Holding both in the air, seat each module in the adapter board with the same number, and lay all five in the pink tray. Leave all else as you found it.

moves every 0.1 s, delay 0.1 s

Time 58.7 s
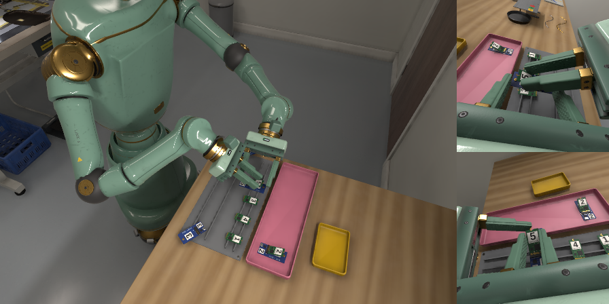C548 R519663367576557469463500407021e413658362 L516667370468547418407499536069e507638482

R502499500
R502499500500499500500
hold
R501499500500499500500
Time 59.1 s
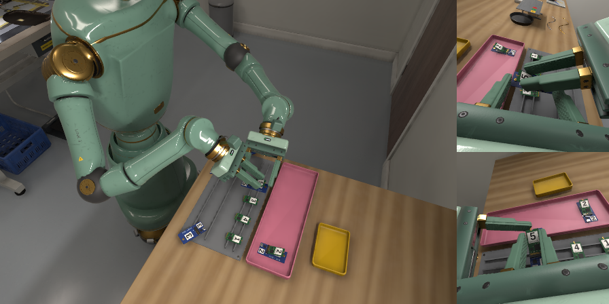C548 R520663367576558470464499407021e414657362 L517667370469547417406500535069e507638482

hold
R500499500 L499499501
hold
L499499501500500500512
hold
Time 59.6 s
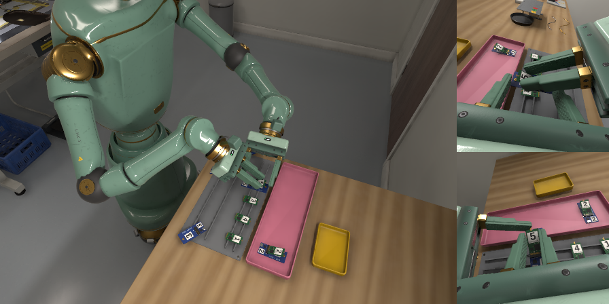C548 R520663367576558471465499406021e414657362 L517666370469547417406500535069e507638482

hold
hold
hold
hold
R503500495 L501500504
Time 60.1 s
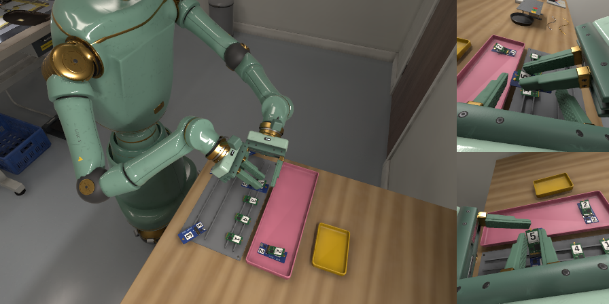C548 R520663367576558471465499406021e414657362 L517666370469547417406500535081e507638482

R507500487500501500500 L503500509
R513501477 L506498517
R518503469501502499500 L510495523
R520505465 L515491530
